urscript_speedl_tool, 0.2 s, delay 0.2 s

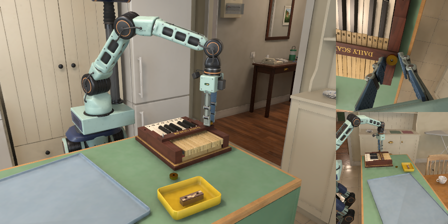R 167 365 979, -1 100 1, 52 0 85, 35. Base. Camera 472, 0 32 95, 100 0 0

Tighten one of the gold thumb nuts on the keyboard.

speedl(in_tool([0.000, 0.000, 0.000, 0.00, 0.00, 0.00]), a=5)
rq_move(224)
set_base([0.000, 0.000, 0.00])
